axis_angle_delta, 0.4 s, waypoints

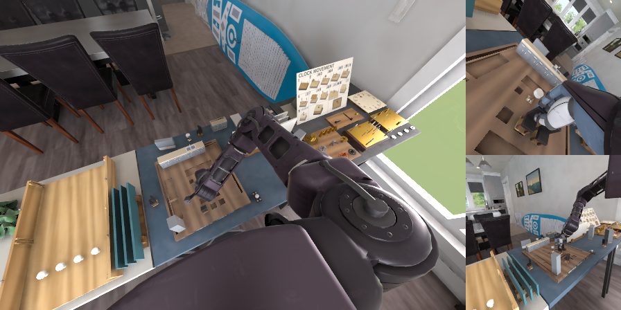R 414 -21 86, 6 -4 -100, 100 -1 6, 1, tips 13 32 104, 20 46 105, 5 47 105, -9 35 47, -18 35 43. Base. Head -25 58. Camera 114 -30 747, 48 -22 -85, -42 -91 0

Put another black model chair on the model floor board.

position: 0.1 -0.3 -0.6; gripper: 0.0; thumb: 0.1 1.2 -0.4; index: -0.2 -0.7 -0.3; middle: -0.1 -0.5 -0.2; ring: 0.0 0.0 0.0; little: 0.0 0.0 0.0
base: 0.0 0.0 0.0
head: 0.1 0.0
